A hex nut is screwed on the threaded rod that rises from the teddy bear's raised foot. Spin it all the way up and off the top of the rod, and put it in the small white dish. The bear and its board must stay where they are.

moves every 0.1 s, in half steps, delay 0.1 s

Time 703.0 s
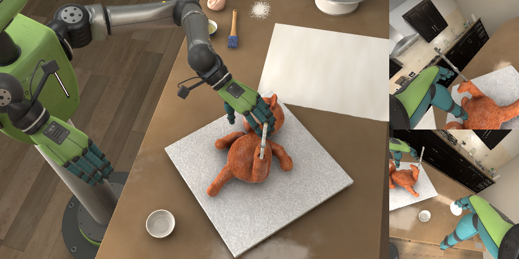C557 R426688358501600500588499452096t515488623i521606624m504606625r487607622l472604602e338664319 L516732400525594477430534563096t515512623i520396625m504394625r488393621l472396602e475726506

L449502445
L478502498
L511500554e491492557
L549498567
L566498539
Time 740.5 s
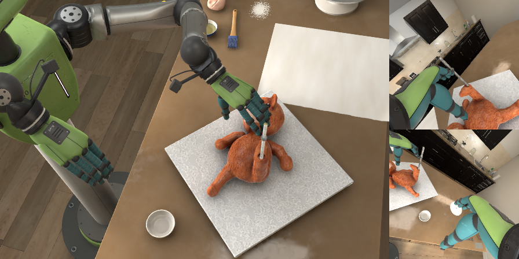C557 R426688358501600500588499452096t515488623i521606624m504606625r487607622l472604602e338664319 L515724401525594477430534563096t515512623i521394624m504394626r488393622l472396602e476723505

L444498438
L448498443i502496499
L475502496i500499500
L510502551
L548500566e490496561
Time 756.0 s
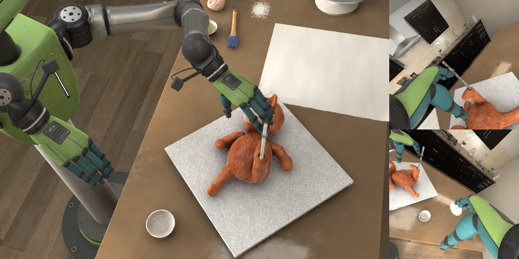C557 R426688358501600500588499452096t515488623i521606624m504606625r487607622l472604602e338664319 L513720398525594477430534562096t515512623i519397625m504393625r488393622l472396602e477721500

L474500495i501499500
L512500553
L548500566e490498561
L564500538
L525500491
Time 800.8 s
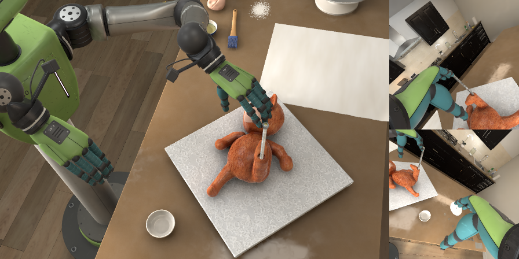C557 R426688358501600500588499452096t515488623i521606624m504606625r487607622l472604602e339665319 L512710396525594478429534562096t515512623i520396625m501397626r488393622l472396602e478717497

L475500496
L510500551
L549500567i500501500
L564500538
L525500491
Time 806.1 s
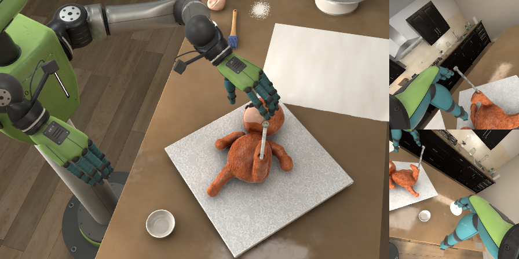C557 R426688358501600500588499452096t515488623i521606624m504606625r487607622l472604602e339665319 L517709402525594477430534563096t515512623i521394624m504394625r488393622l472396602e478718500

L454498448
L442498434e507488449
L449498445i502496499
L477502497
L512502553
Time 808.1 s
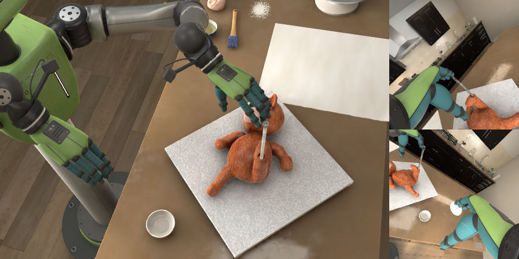C557 R426688358501600500588499452096t515488623i521606624m504606625r487607622l472604602e339665319 L510708395525594477429534562096t515512623i521395624m502398626r488393622l472396602e478717493

L510500551e495500552
L549498567e493504558
L564500538
L525500491
L474498459
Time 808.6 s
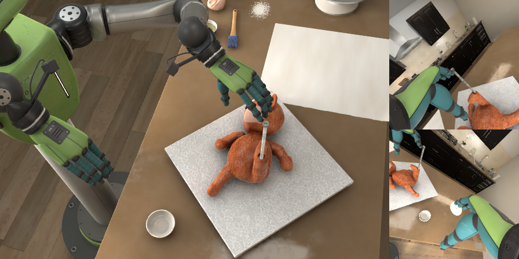C557 R426688358501600500588499452096t515488623i521606624m504606625r487607622l472604602e339665319 L515708401525594477430534563096t515512623i521394624m504394625r488393622l472396602e478717499

L444498438
L446500442
L474502495
L510500551
L549500567
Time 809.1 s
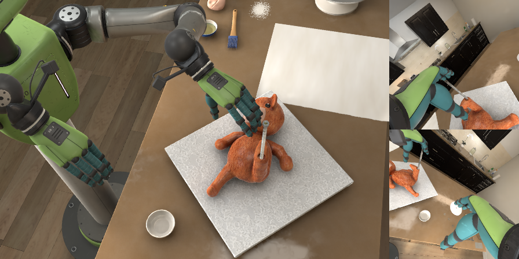C557 R425688357501600500588499452096t515488623i521606624m504606625r487607622l472604602e339665319 L506708392526594477430534563096t515512623i521394624m504394625r488393622l472396602e479716492

L568500543e494500536
L549500518e496496518
hold
hold
hold
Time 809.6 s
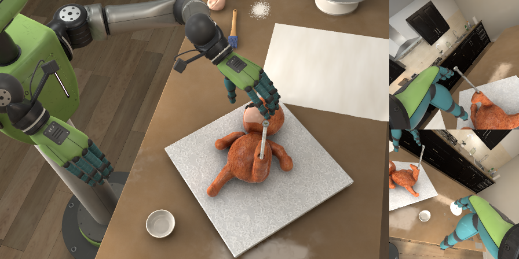C557 R426688358501600500588499452096t515488623i521606624m504606625r487607622l472604602e339665319 L517708402525594477430534563096t515512623i521394624m504394625r488393622l472396602e478717500

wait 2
Lm500501500
Li498500500m500515500r500508501l500501501
Li496500500m500547485r500538497l502520507
Li495500500m501554465r501563471l505552498
Lm502539454r502552450l507561471
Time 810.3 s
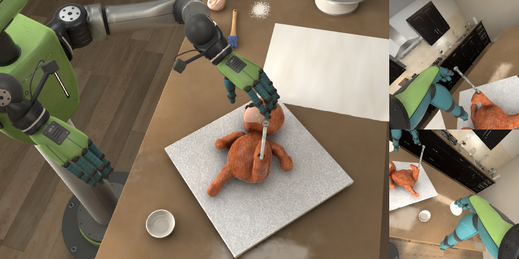C557 R426688358501600500588499452096t515488623i521606624m504606625r487607622l472604602e339665319 L517708402525594477430534563092t515512623i519394624m504416623r488408623l472402605e478717500

Li498500500m502516466r501524456l505539452
Lr501504478l502512466
Ll500499484
Lr501500498
L503494500499498502500t500495501i500505501r500499495l500499497
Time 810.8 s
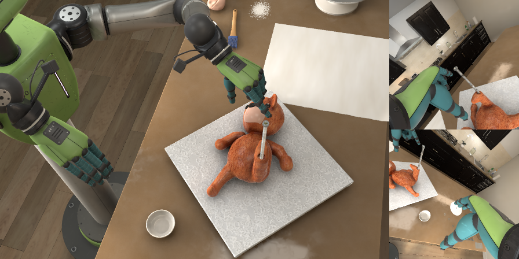C557 R426688358501600500588499452096t515488623i521606624m504606625r487607622l472604602e339665319 L517708402525594477430534563072t515512623i515394624m506456575r490460571l479462563e478717500

L503482500498498506500t500489502i500511502l500500498
L502472497498496509500t500488501i500511501
L504470495500496510500t500488500i500512500
L505468494499496512500t500490500i500512500
L506468492499496512500t500489500i500512500
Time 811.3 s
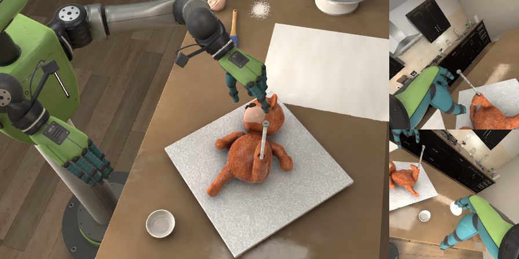C557 R426688358501600500588499452096t515488623i521606624m504606625r487607622l472604602e339665319 L518703402520595477427531561051t515499625i515408625m506456575r490460566l478461559e478714497

L506468489499496512500t500488500i500512500
L508470486497494510500t500490500i500512500
L510472485497494510500t500491500i500512500
L512474482499496512500t500491500i500505500
L513474480499496512500t500499500
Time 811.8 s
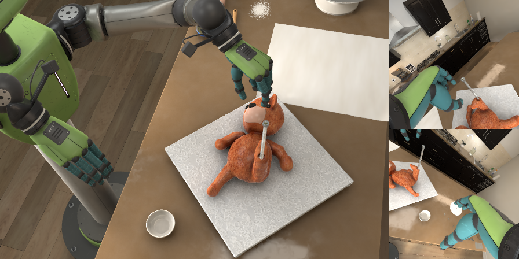C557 R426688358501600500588499452096t515488623i521606624m504606625r487607622l472604602e339665319 L519695398511596475421523557025t515482625i515428626m506456575r490460566l478461559e479708489

L515478478497496510500t500494498i500509498m500500498r500500499
L514484476497496510500t500498500i500502500m500500499r500501500
L515488474499494512500t500497500i500502500r500500501
L517496472500494510500t501489498i501508498m500500499r500500498l501500498
L517508475498496509500t499500500i500499500m500500501r500499500l501500500
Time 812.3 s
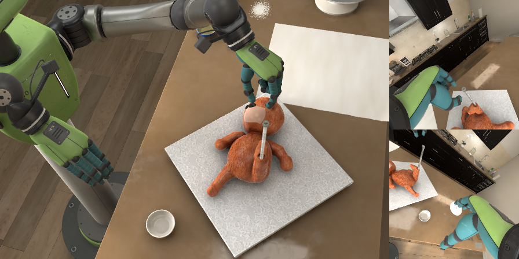C557 R426688358501600500588499452096t515488623i521606624m504606625r487607622l472604602e339665319 L523689392500596474417515553016t515476624i516433625m506457573r490460566l478461559e478702479

L515518481497496510500t499501501i499496501r500500501l500500501
L511526486497496510500r500500501
L507530491497496510500t500501500
L505532494499496512500
L504532498499496512500
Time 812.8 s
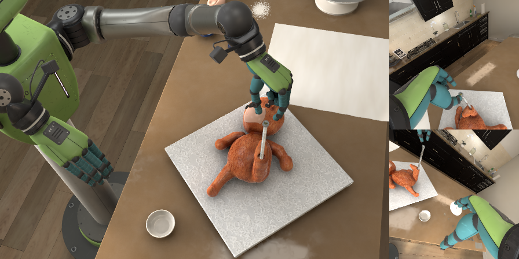C557 R426688358501600500588499452096t515488623i521606624m504606625r487607622l472604602e339665319 L526694387492596472414507550015t515474625i515432626m507456574r490460566l478461560e477703473

L503528500498496509500
L502524501498496506500e501508508
L500518500498498506500
L500512500499498504500
hold
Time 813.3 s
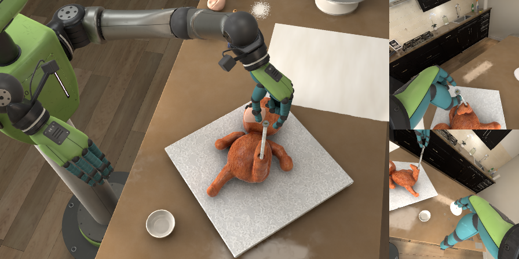C557 R426688358501600500588499452096t515488623i521606624m504606625r487607622l472604602e339665319 L526702387485594470412501547015t515474624i515432626m507456574r490460566l478461560e478706474

hold
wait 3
L496500502i500502500
L493502502t501495499i501506499m500500499r500500499l501500499
L496502502t500498500i500503500m499500500r500500501l501500500
Lt500496500i500505500r500500501
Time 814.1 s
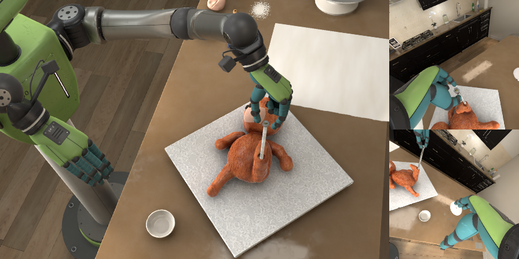C557 R426688358501600500588499452096t515488623i521606624m504606625r487607622l472604602e339665319 L526702387485594470412500547013t515473624i515435625m507457574r490460566l479461560e478707475

Lt500498501
Lt500497501i500505500
Lt500496500i501505500r500500499
Lt500495500i500501500
Lt500494500m501500500
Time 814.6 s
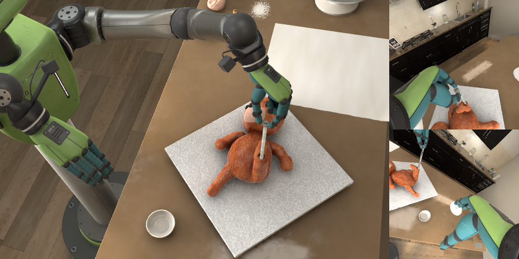C557 R426688358501600500588499452096t515488623i521606624m504606625r487607622l472604602e339665319 L526702387485594470411500547006t515468625i516440626m506457574r490460566l479461560e478707475

Lt500497500
Lt500495498i501510497m500500499l500500499
Lt501489496i503517495m500500497r500500497l500500498
Lt502484494i504520493l501500497
L499500502500494500500i503519493m500500497r500500497
L496500502500466500500m500500497r500500497l501500497
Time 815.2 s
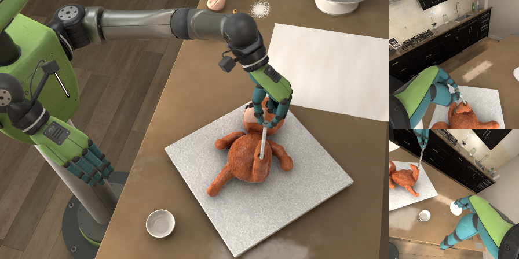C557 R426688358501600500588499452096t515488623i521606624m504606625r487607622l472604602e339665319 L526703387485594470411500547002t515465624i517441626m506456572r490460564l479461558e478707475

L494500501500436500500m500500497r500500497
L494500501500420500500m500500497r500500497l500500498
L493498499498414499500m500500497r500500497l500500498
L493498499498416499500
L496498499500416500500m500500497r500499498l500499498e481468437
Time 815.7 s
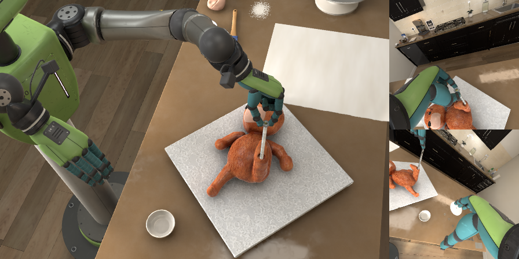C557 R426688358501600500588499452096t515488623i521606624m504606625r487607622l472604602e339665319 L525702387503594466400500491002t515465624i516442626m506456567r490460559l479461554e477704470

L497498498500416500500e474462423
L495498496500416500500t502483494i503517494m500500497e465452421
L495500496500422500500m500499498r499499499l500499499e458426431
L498500496500428500500e445412431
L500494500500448500500e451434443
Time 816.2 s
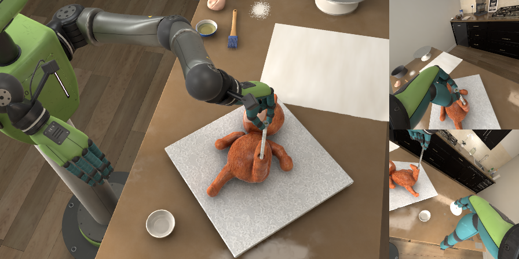C557 R426688358501600500588499452096t515488623i521606624m504606625r487607622l472604602e339665319 L525703387526594477434500425002t514466624i516442626m507456563r490459557l479460552e470692452

L502490501500476500500i503517493r500499499l500499499e472470470
hold
hold
hold
L500496503
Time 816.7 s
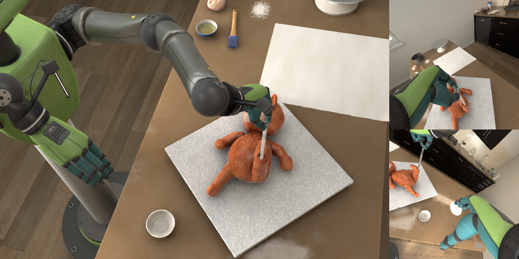C557 R426688358501600500588499452096t515488623i521606624m504606625r487607622l472604602e339665319 L525702386530594484454500411003t513467624i516443625m507455563r490458556l478458551e463684444

L500500503t504486496i502511496r500499500
Lt501495499i500504499
Lt499500500i500499500r500501500
Lt500501500i500498500r500501500
Lt500501500i500498500
Lt500501499i499497500
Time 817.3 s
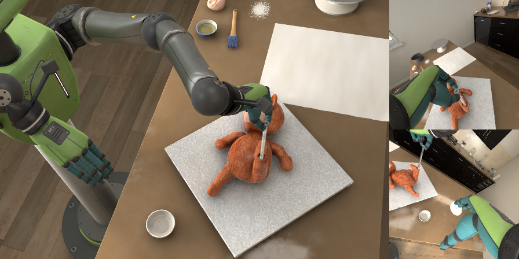C557 R426688358501600500588499452096t515488623i521606624m504606625r487607622l472604602e339665319 L525702387530594484454500411006t513469625i516442626m507455563r490458556l478458551e463684445

Lt501503499i499494500m500500502r500500501l500501501
Lt502503499m500499504r500502503l500501503
Lt502502500m500501506r500501506l500501503
Lt501499500m500501503r500501504l501501506
L501500498500506500500m500502505l501500504
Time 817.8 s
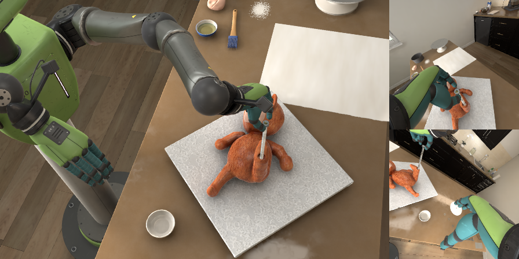C557 R426688358501600500588499452096t515488623i521606624m504606625r487607622l472604602e339665319 L525702387530594484454500411013t514473624i516436626m507455567r490460559l478459553e463684445

L502502501500534500500m500501505r500500502l500500503
L502504504500566500500m500500505r500500502l500500502
L504502508502584501500r500500502
L502502504502592501500r500500502e537514611
L503502500500594503500r500500502e527520601
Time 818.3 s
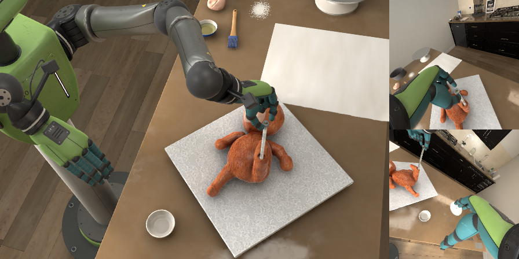C557 R426688358501600500588499452096t515488623i521606624m504606625r487607622l472604602e339665319 L525702387522594474422500438011t515471624i516435626m507457574r490460563l478460558e471686461

L504502501499594502500r500500502l501501501e521528586
L504502501499594502500
L506500499500594500500
L507500498500594500500
Re495494503 L507500498499592502500
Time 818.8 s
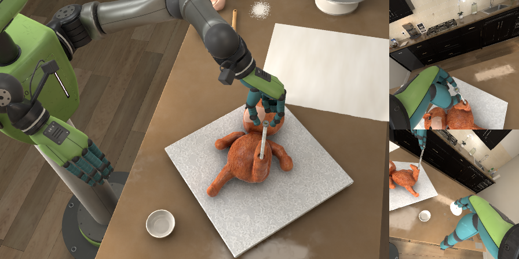C557 R426688358501600500588499452096t515488623i521606624m504606625r487607622l472604602e339665319 L525702387493594467402500520011t515471624i516435626m507456574r490460566l479461560e476693481

L507498498499592502500
L507496495500590500500i500502500
L504500495498562499500t500496500i500505500
L500502497498524499500i500506500
Lt500496500i500506500
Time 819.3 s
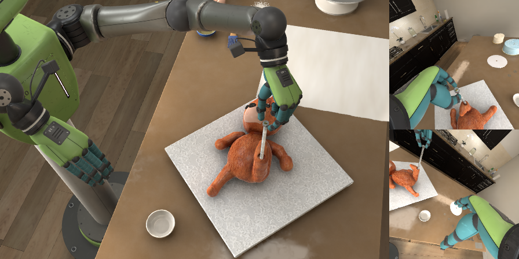C557 R426688357501600500588499452096t515488623i521606624m504606625r487607622l472604602e338664319 L526702386472594481444500583009t515470624i516437626m507456574r490460566l479461560e476696472

Lt500496500i500501499
L500500500500500500500i500501499
L499500502t500499500
Lt501496499i502509498
Lt501490497i502516496m500500497r500500497l500500498
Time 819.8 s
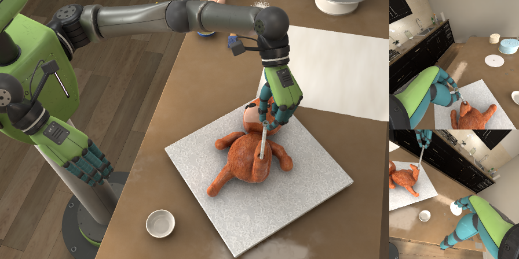C557 R426688358501600500588499452096t515488623i521606624m504606625r487607622l472604602e338664319 L526702387471594481446500584004t515466624i515438626m507456574r490460566l479461560e476696471

Lt502485494i503520493
L499500502500498500500m500500497r500500497l501500497
L498500503500468500500t502485495i504519493m500500497r500500497
L496500505500432500500m500500497r500500497l501500497
L493500505500414500500m500500497r500500497
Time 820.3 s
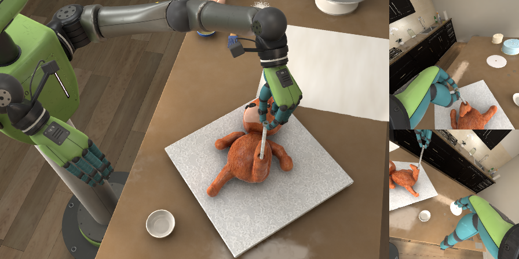C557 R426688357501600500588499452096t515488623i521606624m504606625r487607622l472604602e338664319 L526702387473594479438500579002t515465624i516441626m507456570r490460562l479461556e477697474

L492500504500408500500m500500497r500500497l500500498
L493500502498406499500m500500497r500499497l500500498
L493500499498406499500
L493500499498408499500t504485495m500500497l500499498e488464454
L496500499500408500500e482462435
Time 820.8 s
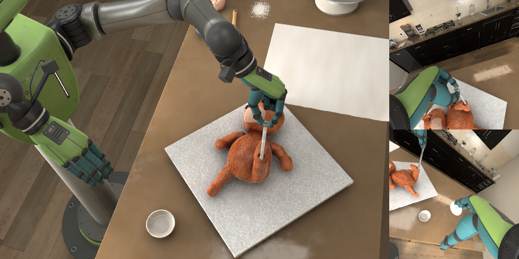C557 R426688358501600500588499452096t515488623i521606624m504606625r487607622l472604602e338664319 L525702387498594466400500505001t514464624i519441626m507456566r491460558l479461553e476693479

L497498498501406498500t505485495m500499498r499499499e475466412
L498498496501406498500e468472396
L498496496500410497500i500517493r499499499l500499499e460480389
L499496494500412497500e448484379
L500496497501436498500e452486406
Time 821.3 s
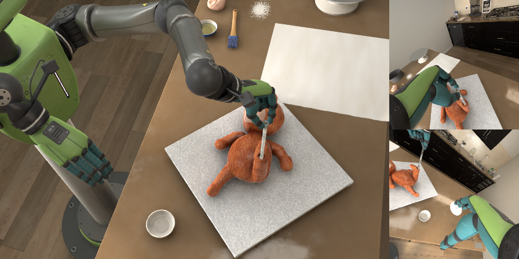C557 R426688358501600500588499452096t515488623i521606624m504606625r487607622l472604602e338664319 L525702387525594476431500428003t514466624i519443626m507455563r490459557l479459551e469686457

L500492500501470498500t507483494i501515494r500498499l500499500
L503492502500492500500
hold
hold
L502496501t505481493
